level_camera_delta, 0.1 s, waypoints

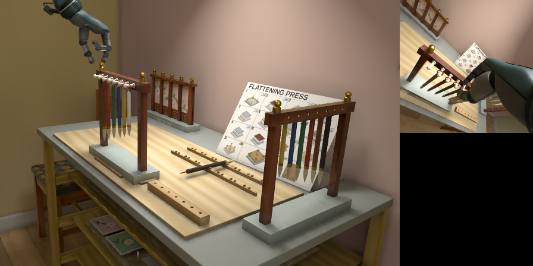R -296 107 1119, 11 99 -5, 86 -6 51, 9, tips 15 29 124, 15 64 125, 6 43 74. Base. Camera 462, 1 28 96, 100 -5 0

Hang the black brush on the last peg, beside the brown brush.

R503501498501503503499t500500500i500499500m500500500 B500500500
